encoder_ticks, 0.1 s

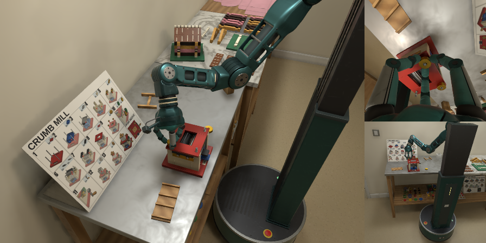R joints -45 33 78 39 -99 112, 376 390 993, 0 -1 -100, 56 -83 1, 23, tips 0 -20 153, 17 10 153, -17 10 153. Torso joints 798. Base. Camera 89 965 1700, 28 -67 -69, -92 -39 0
1538,2422,2935,2497,916,3318,23,0,-20,153,17,10,153,-17,10,153,798,0,0,2048

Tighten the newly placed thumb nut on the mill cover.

1521,2369,3031,2399,1039,3566,6,0,-7,147,2,1,145,-4,3,145,798,0,0,2048
